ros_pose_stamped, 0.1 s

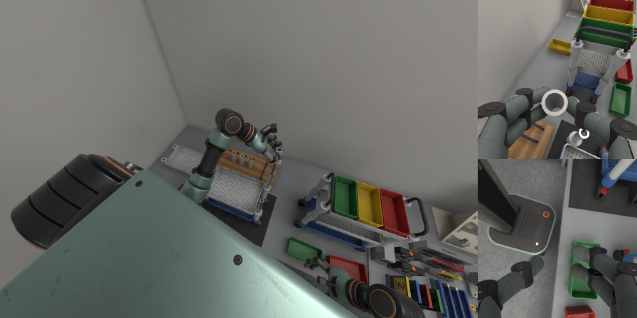R 231 -169 215, -1 42 -91, 94 32 14, 30, tips 0 -24 145, 12 23 146, -12 23 147. L 492 110 405, 42 -63 -66, -86 -51 -6, 15, tips 0 16 145, 12 -15 146, -12 -18 147. Base. Head 33 55. Camera 113 39 878, 48 31 -82, 55 -84 0
right_pose: {position: {x: 0.2314, y: -0.1692, z: 0.2153}, orientation: {x: -0.558, y: -0.802, z: -0.173, w: 0.126}}
right_gripper: {position: 0.0296}
right_thumb: {thumb_x: 0.0000, thumb_y: -0.0238, thumb_z: 0.1451}
right_index: {index_x: 0.0115, index_y: 0.0230, index_z: 0.1464}
right_middle: {middle_x: -0.0115, middle_y: 0.0227, middle_z: 0.1468}
left_pose: {position: {x: 0.4923, y: 0.1101, z: 0.4046}, orientation: {x: 0.784, y: -0.463, z: 0.372, w: 0.180}}
left_gripper: {position: 0.0151}
left_thumb: {thumb_x: 0.0000, thumb_y: 0.0159, thumb_z: 0.1445}
left_index: {index_x: 0.0115, index_y: -0.0148, index_z: 0.1457}
left_middle: {middle_x: -0.0115, middle_y: -0.0177, middle_z: 0.1465}
base: {forward: 0.0000, left: 0.0000, turn_left: 0.000}
head: {pan: 0.577, tilt: 0.960}

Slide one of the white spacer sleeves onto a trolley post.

right_pose: {position: {x: 0.2314, y: -0.1693, z: 0.2153}, orientation: {x: -0.558, y: -0.802, z: -0.173, w: 0.125}}
right_gripper: {position: 0.0297}
right_thumb: {thumb_x: 0.0000, thumb_y: -0.0239, thumb_z: 0.1451}
right_index: {index_x: 0.0115, index_y: 0.0237, index_z: 0.1462}
right_middle: {middle_x: -0.0115, middle_y: 0.0229, middle_z: 0.1460}
left_pose: {position: {x: 0.4672, y: 0.0830, z: 0.4105}, orientation: {x: 0.769, y: -0.495, z: 0.357, w: 0.191}}
left_gripper: {position: 0.0000}
left_thumb: {thumb_x: 0.0000, thumb_y: 0.0035, thumb_z: 0.1393}
left_index: {index_x: 0.0115, index_y: -0.0066, index_z: 0.1426}
left_middle: {middle_x: -0.0115, middle_y: -0.0037, middle_z: 0.1414}
base: {forward: 0.0000, left: -0.0001, turn_left: 0.000}
